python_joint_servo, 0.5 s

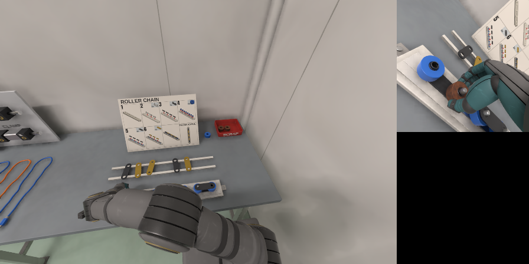R joints -76 37 -10 94 -43 43 100, 327 426 36, 0 0 -100, 100 1 0, 33, tips 13 15 105, 18 60 105, 3 61 105. Torso joints 552. Base. Head -8 43. Camera 21 149 669, 72 -10 -68, -14 -99 0
arm.servo_j([-1.328, 0.653, -0.169, 1.634, -0.758, 0.756, 1.739])
arm.gripper.move(0.033)
arm.move_thumb(0.013, 0.015, 0.105)
arm.move_index(0.018, 0.060, 0.105)
arm.move_middle(0.003, 0.061, 0.105)
torso.move(0.552)
base.move(0.000, 0.000, 0.000)
head.move(-0.138, 0.752)

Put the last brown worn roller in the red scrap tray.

arm.servo_j([-1.303, 0.552, -0.156, 1.650, -0.729, 0.812, 1.655])
arm.gripper.move(0.018)
arm.move_thumb(0.014, 0.029, 0.102)
arm.move_index(0.017, 0.051, 0.103)
arm.move_middle(0.003, 0.055, 0.104)
